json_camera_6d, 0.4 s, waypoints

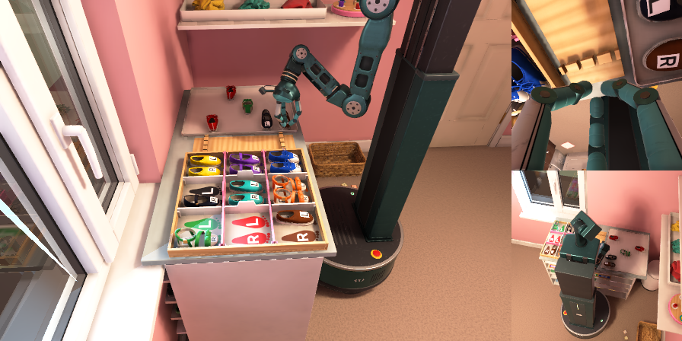R 119 -188 1246, 6 83 56, 72 -43 55, 13, tips 0 -15 152, 13 7 153, -13 7 152. Base. Camera 758, -1 -76 -65
{"arm": {"position": [0.119, -0.188, 1.246], "rotation": [-0.693, -0.365, 0.621, 0.718, -0.426, 0.551], "gripper": 0.013, "thumb": [0.000, -0.015, 0.152], "index": [0.013, 0.007, 0.153], "middle": [-0.013, 0.007, 0.152]}, "base": [0.000, 0.000, 0.000]}

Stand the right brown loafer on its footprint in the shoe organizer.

{"arm": {"position": [0.141, -0.267, 1.351], "rotation": [-0.269, -0.553, 0.789, 0.963, -0.175, 0.205], "gripper": 0.014, "thumb": [0.000, -0.016, 0.152], "index": [0.013, 0.008, 0.153], "middle": [-0.013, 0.007, 0.152]}, "base": [0.000, 0.000, 0.000]}
